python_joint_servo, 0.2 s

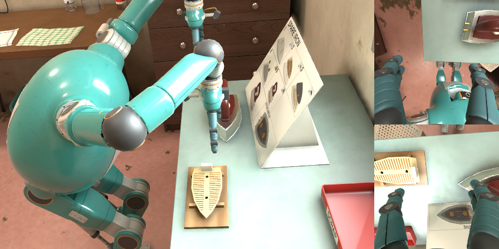R joints 150 83 -94 111 -62 95 149, 456 -221 111, 0 0 -100, 0 100 0, 126, tips 0 -75 146, 12 74 147, -12 74 147. L joints 155 77 -84 112 -53 101 -19, 406 167 171, 0 0 -100, 0 -100 0, 126, tips 0 75 145, 12 -74 147, -12 -74 147. Torso joints 320. Base. Camera 491 -1167 830, -9 80 -59, 99 4 -9
right.servo_j([2.620, 1.442, -1.634, 1.935, -1.076, 1.652, 2.593])
right.gripper.move(0.126)
right.move_thumb(0.000, -0.075, 0.146)
right.move_index(0.012, 0.074, 0.147)
right.move_middle(-0.012, 0.074, 0.147)
left.servo_j([2.700, 1.344, -1.474, 1.959, -0.928, 1.756, -0.334])
left.gripper.move(0.126)
left.move_thumb(0.000, 0.075, 0.145)
left.move_index(0.012, -0.074, 0.147)
left.move_middle(-0.012, -0.074, 0.147)
torso.move(0.320)
base.move(0.000, 0.000, 0.000)

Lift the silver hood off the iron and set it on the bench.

right.servo_j([2.615, 1.405, -1.614, 1.916, -1.068, 1.656, 2.520])
right.move_thumb(0.000, -0.071, 0.146)
right.move_index(0.012, 0.070, 0.147)
right.move_middle(-0.012, 0.070, 0.147)
left.servo_j([2.686, 1.293, -1.497, 1.876, -0.895, 1.766, -0.253])
left.move_thumb(0.000, 0.071, 0.145)
left.move_index(0.012, -0.070, 0.147)
left.move_middle(-0.012, -0.070, 0.147)
